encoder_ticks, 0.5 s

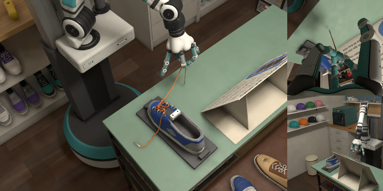R joints -26 4 117 -11 43 38, 524 190 155, 30 0 -95, 95 -9 30, 0, tips 0 -6 136, 89 -29 145, 5 4 136, -6 4 137, -95 -31 143. Torso joints 614. Base. Camera 1087 -420 1114, -48 33 -81, 66 75 -8
1754,2093,3380,1925,2542,2480,0,0,-6,136,89,-29,145,5,4,136,-6,4,137,-95,-31,143,614,0,0,2048

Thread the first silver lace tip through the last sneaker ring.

1758,2149,3340,1954,2557,2503,0,0,3,128,89,-29,145,-1,-2,130,2,-2,131,-100,-32,140,614,0,0,2048
